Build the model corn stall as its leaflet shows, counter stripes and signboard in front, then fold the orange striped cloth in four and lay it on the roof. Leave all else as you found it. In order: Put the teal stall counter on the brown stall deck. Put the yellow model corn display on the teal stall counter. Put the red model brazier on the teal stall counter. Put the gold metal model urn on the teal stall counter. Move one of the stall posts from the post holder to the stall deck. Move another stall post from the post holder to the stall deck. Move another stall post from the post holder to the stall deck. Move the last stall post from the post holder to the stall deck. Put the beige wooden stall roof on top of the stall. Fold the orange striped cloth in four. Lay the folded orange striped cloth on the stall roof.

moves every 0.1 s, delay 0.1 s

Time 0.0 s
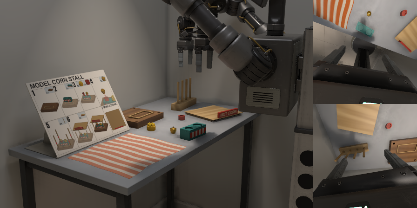C514 R539572743500600500453500411110e601494743 L549562634500600500546500589110e513482581

hold
R500498500 L500499500
R500495500e500495500 L500495500e500495500
R500490500e500490500 L500490500e500490500
R500485500e500485501 L500485499e499485500
R501481500e500481501 L501481499e500481500
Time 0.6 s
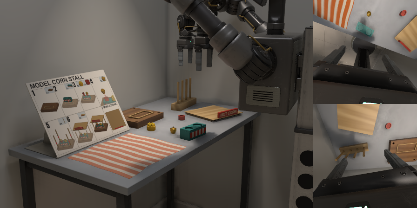C514 R539570743500600500453500411110e601492743 L549560634500600500546500589110e513480581

R500476500e500477500 L500476500e501477499
R500473499e500475498 L500473500e502475498
R500473499e500475498 L500473500e501476498
R500477500e500478500 L500477499e500478500
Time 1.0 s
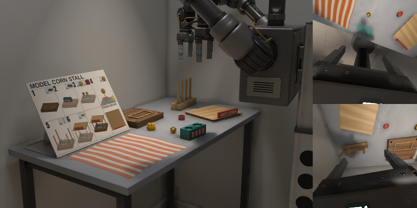C514 R539561743500600500453500412110e601483743 L549551634500600500546500589110e514471581

R500477500e500478500 L500477500e500478500
R500477500e500478500 L500477500e501477500
R500479500e500478500 L500479500e500478500
R500479500e500478500 L500479500e500478500
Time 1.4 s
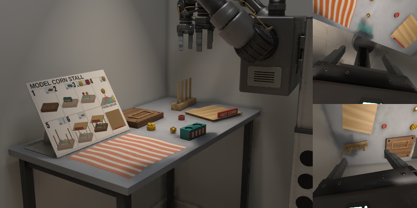C514 R539551743500600500453500412110e601473743 L549541634500600500546500589110e514462581

R500479500e500479500 L500479500e500479501
R500478500e500479500 L500478500e500479500
R500479500e500479500 L501479500e500479500
R500479500e500479500 L500480500e500479500
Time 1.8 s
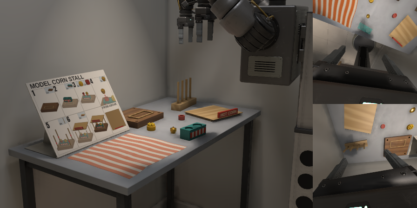C514 R539542743500600500453500412110e601464743 L549532633500600500546500589110e514453581

R501479499e500479500 L500479500e500479500
R501479499e500479501 L500479500e500479500
R500479500e500479500 L500478500e500479500
R500480500e500479500 L500480499e499480501
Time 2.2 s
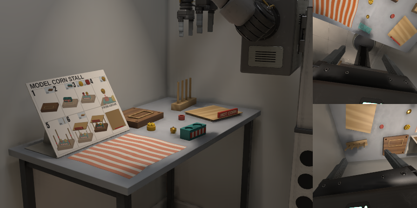C514 R539533743500600500453500411110e601455743 L549523634500600500546500589110e514444581

R500478500e500479500 L500479500e500479500
R500478500e500479500 L500479500e500478500
R500478500e500478500 L501478500e500478500
R500478500e500478500 L501478499e500478500
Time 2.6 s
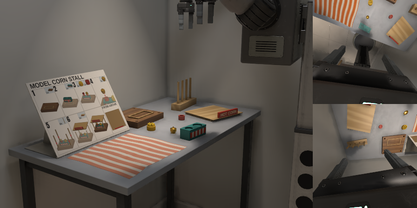C514 R539524743500600500453500412110e601447743 L549515634500600500546500589110e514436581

R500478500e500478500 L500478500e500478500
R500479500e500479500 L500478500e500478500
R500481499e500480501 L500480500e499480501
R500485499e500482502 L500485500e498482502
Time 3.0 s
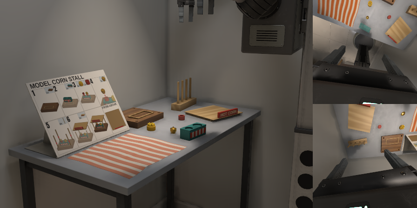C514 R539516743500600500453500412110e601438743 L549505634500600500546500589110e514426581

R500489500e500486502 L500490500e498486502
L500495500e499493501
Le499499500
R500499500
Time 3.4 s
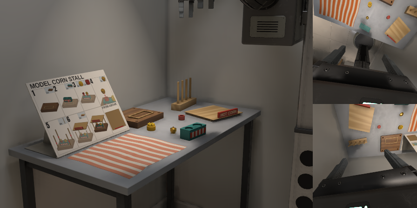C514 R539511743500600500453500411110e601432743 L549501634500600500547500589110e513421582

hold
hold
hold
B500500501
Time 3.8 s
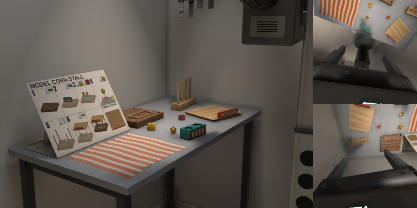C514 R539511743500600500453500411110e601432743 L549501634500600500546500589110e513421582

B500500506
B500500514
B500500524
R499499498 L499500498 B500500532
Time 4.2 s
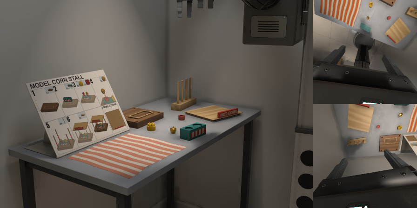C514 R535511741500600500456500410110e598432743 L548501632500600500544500590110e514421580

R498499497 L499500497 B500500541
B500500549
B500500556
B500500562
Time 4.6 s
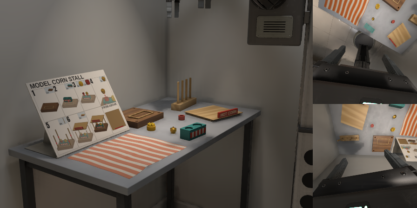C514 R519511728500600500468500405110e583432739 L546501622500600500532500595110e518421567

B500500568
R500499499 B500500573
B500500577
L500499498 B500500580
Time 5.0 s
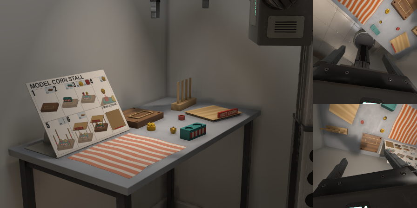C514 R497511704500600500488500401110e558432728 L545501605500600500512500599110e529421547

B500500582
B500500583
B500500584
B500500583
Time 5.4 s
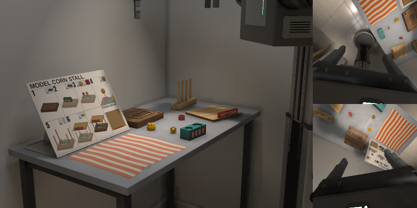C514 R478511670500600500512500401110e532432708 L549501586500600500488500599110e547421525

L501500500 B500500581
B500500578
B500500576
B500500570
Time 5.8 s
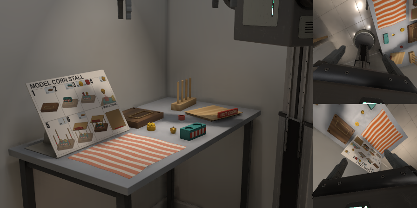C514 R468511633500600500535500406110e511432683 L556501569500600500465500594110e569421509

B500500565
B500500557
B500500551
B500500543
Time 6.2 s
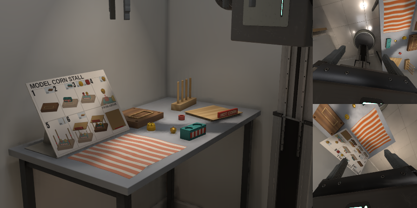C514 R466511604500600500552500415110e499432660 L566501557500600500448500585110e590421500

R500500502 B500500535
B500500526
L499500502 B500500518
R499500502 B500500508
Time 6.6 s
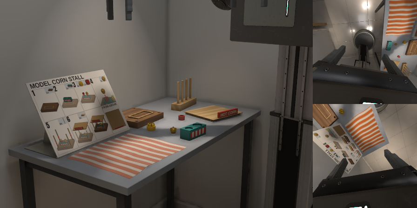C514 R468511589500600500560500420110e494432646 L571501551500600500440500580110e602421497

B505500502
B517500499
B531500499
B543500500
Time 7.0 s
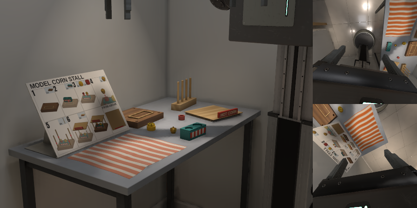C514 R465510586499600500561500421110e491432642 L569500550499600499439500579110e601421495

B553500500
B558500500
B560500500
B555500500
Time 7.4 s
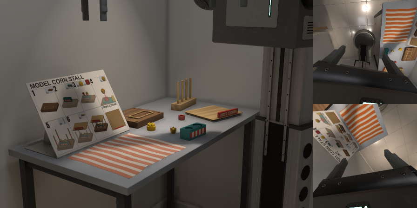C514 R445511571500600500561500421110e474432630 L549501534500600500439500579110e584421483

B547500500
B536500500
B521500500
B508500498
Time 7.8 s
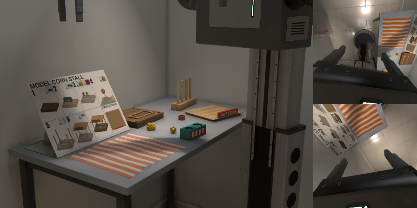C514 R430511559500600500561500421110e458432617 L534501523500600500439500579110e568421470

B501500492
B499500481
R502499503 B499500469
R498501502 L497500501 B500500458
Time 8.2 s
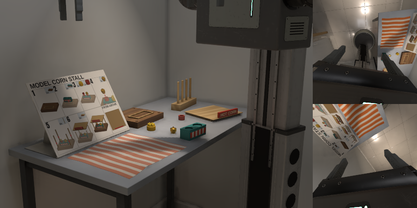C514 R431510565500600500558500418110e457432619 L533501525500600500442500582110e564421469

B500500448
B500500440
R501500502 B500500433
L503499502 B500500427
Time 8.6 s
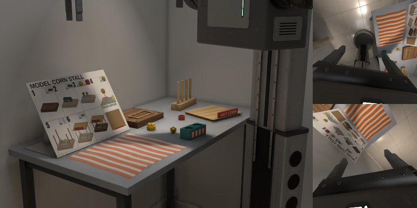C514 R429511591500600500544500410110e464432638 L523501534500600500456500590110e548421474

B500500423
R501499501 B500500420
B500500420
B500500421
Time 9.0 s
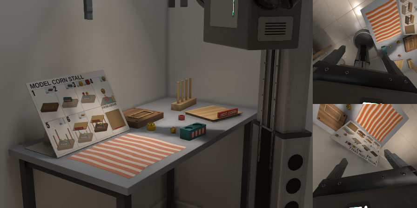C514 R436511627500600500522500403110e480432665 L515501551500600500478500597110e525421486

B500500424
B500500428
B500500435
B500500441
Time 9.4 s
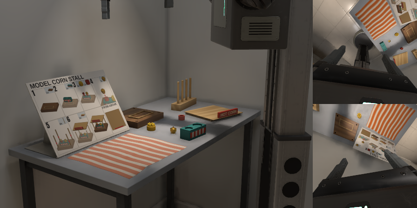C514 R450511660500600500500500400110e502432687 L510501568500600500500500600110e505421503

B500500450
R499500498 B500500460
B500500470
R499500498 L500500498 B500500483
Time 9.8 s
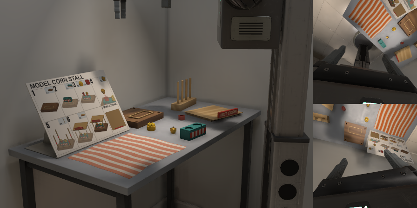C514 R462511678500600500486500401110e519432699 L508501579500600500514500599110e493421516

R499499497 B500500493
hold
hold
R500500500 L500500499
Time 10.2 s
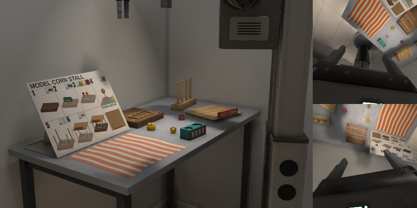C514 R464511680500600500484500401110e523432700 L508501580500600500516500599110e491421519

hold
hold
hold
hold
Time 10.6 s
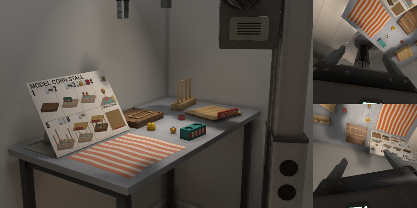C514 R464511681500600500484500401110e522432700 L508501580500600500516500599110e491421519

hold
R506503496500496500474
R514508492500492500500
R523522487500490500500
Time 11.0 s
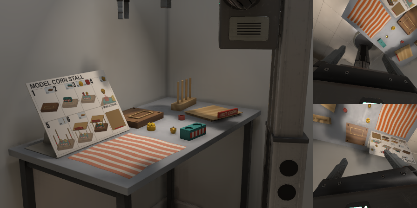C514 R466512679500600500490500401100e524433702 L508501580500600500516500599110e491421519

R529535483500489500500
R532542482500489500500
R533544481500489500500e499517514
R532544481499489500500e496517509
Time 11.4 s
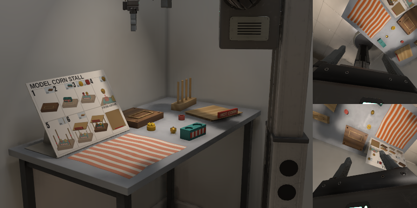C514 R477526673500600501503501400084e524438708 L508501580500600500516500599110e491421519

R532544480499488500500
R532543480499488500500
R532543481500488500500
R532544481500488499500
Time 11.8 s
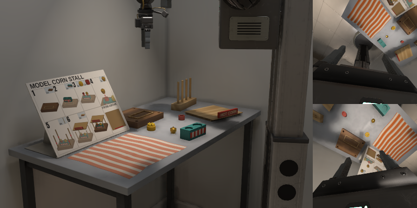C514 R490544664500600500520500402084e521446710 L508501580500600500516500599110e491421519

R532544481500488499500
R532544480500488500500e475529488
R532543481499489500500e475531485
R533544480499488500500
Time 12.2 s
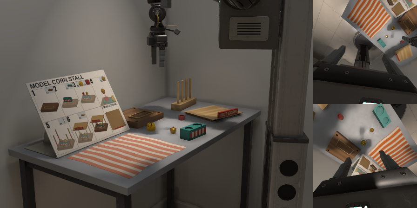C514 R503563657500600500536500407084e512457707 L508501580500600500516500599110e491421519

R533544480500488500500
R533544481500488500500
R532543481500489500500
R532543481500489500500
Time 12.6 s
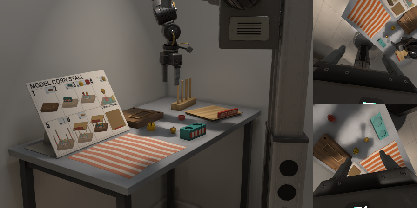C514 R517581649500600500551500414084e500475698 L508501580500600500516500599110e491421519

R533544481500488500500
R532544481500488500500e494569473
R532543481500489500500
R528539484499491500500
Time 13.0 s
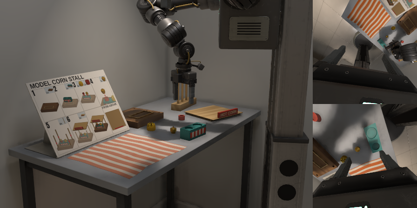C514 R530599641500600500565500424084e494500685 L508501580500600500516500599110e491421519

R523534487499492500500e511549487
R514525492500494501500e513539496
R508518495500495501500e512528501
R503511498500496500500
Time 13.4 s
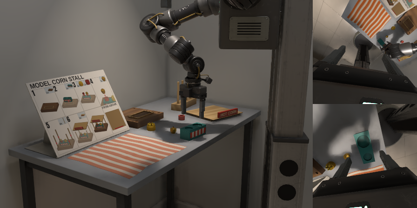C514 R538612636500600500573500431084e498521679 L508501580500600500516500599110e491421519

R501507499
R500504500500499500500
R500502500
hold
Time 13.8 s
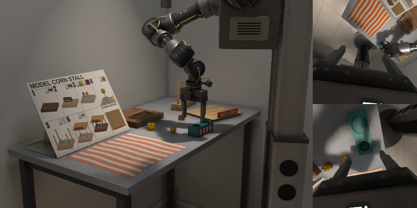C514 R539615636500600500575500434084e500526680 L508501580500600500516500599110e491421519

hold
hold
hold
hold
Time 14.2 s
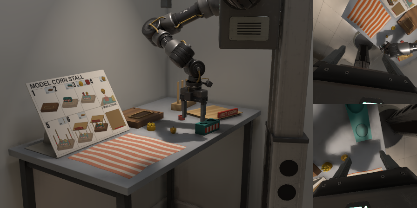C514 R539615636500600500575500433084e500526680 L508501580500600500516500599110e491421519

R508498507
R516497515
R523501522
R524507524
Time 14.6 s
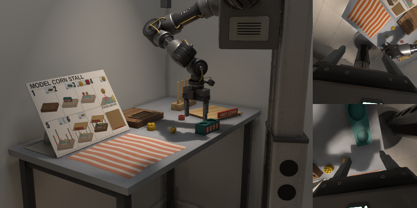C514 R543614640500600500575500433084e501526682 L508501580500600500516500599110e491421519

R520508519
R514506514e521512524
R508503507e518510519
R505502504e515509515
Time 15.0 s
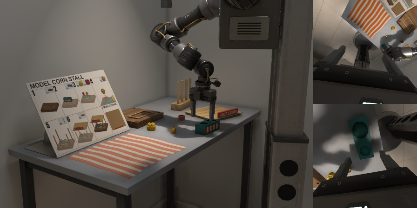C514 R550617647500600500575500433084e509532692 L508501580500600500516500599110e491421519

R502502502e508504508
Re504502504
hold
hold
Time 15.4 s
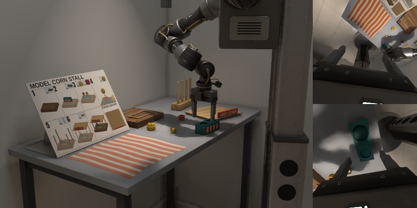C514 R551618648500600500575500433084e514534696 L508501580500600500516500599110e491421519

R503510501499501500500
R506519503e531514525
R506524504e538519526
R503522503e532515519
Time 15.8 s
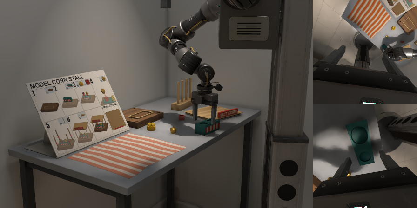C514 R552623648500600500574500433084e520537702 L508501580500600500516500599110e491421519

R501518502e523509513
R499512500e514504507
R499508499e509503504
R500505499e506502502
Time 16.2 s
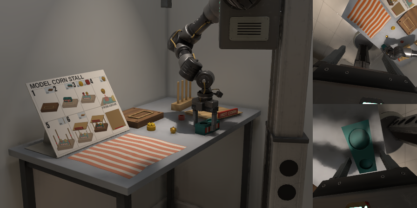C514 R553630649500600500574500433084e529541707 L508501580500600500516500599110e491421519

Re503501501
hold
hold
R500500500500500500460
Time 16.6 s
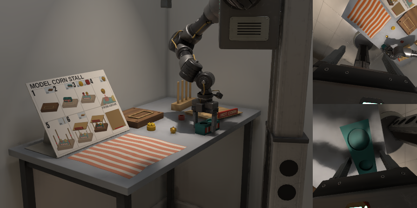C514 R553631649500600499574500433084e531542708 L508501580500600500516500599110e491421519

R500500500500500500460
R500500500500500500460
R500500500500500500464
hold
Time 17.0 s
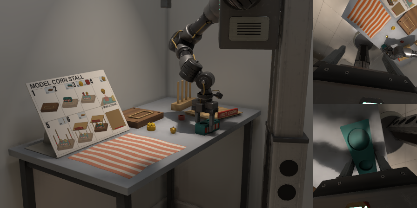C514 R553631649500600499574500433052e531542708 L508501580500600500516500599110e491421519

hold
hold
hold
R500486500
R498473501500499500500
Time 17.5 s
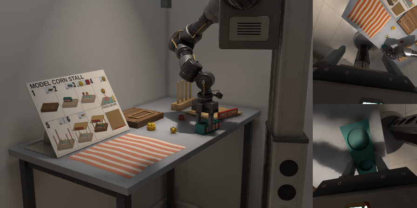C514 R553630649500600500574500433049e531542708 L508501580500600500516500599110e491421519

R483470511500497500500
R467475522501497500500
R456484529501497500500
R453492531
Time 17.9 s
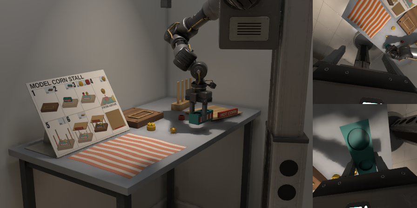C514 R544619654500600500576500435049e525532711 L508501579500600500516500599110e491421519

R450496534500498500500
R450497533500498500500e508471520
R450498532500497500500e504475514
R449498532500497501500e502480509
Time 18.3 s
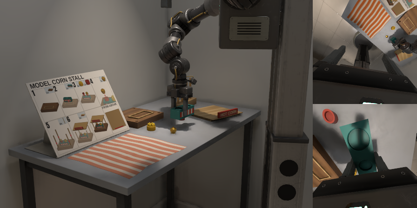C514 R524618668500600500578499438049e530520722 L509501580500600500516500599110e491421519

R450498532500498501500e500484506
R451498532500498500500e496487502
R451499533500498500500e492489498
R452499532500497500500
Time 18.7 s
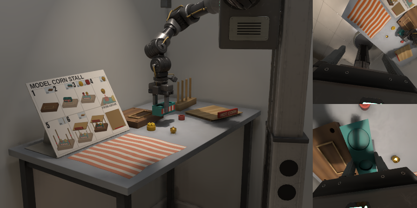C514 R503617681501600499581499441049e529512724 L508501580500600500516500599110e491421519

R455498528
R462498524501498501500
R472498518
R482499512
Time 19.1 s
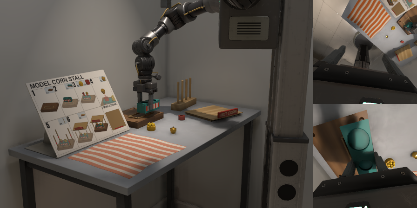C514 R486617693500600499582499443049e525510722 L508501580500600500516500599110e491421519

R489499507
R493499505
hold
R499501500
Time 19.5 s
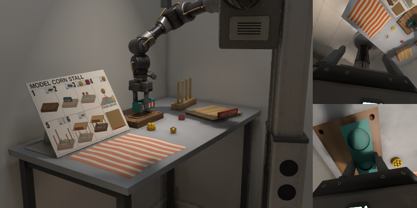C514 R481617696500600499582500443049e523510720 L508501580500600500516500599110e491421519

hold
hold
hold
R498501495500499500500
R495502490
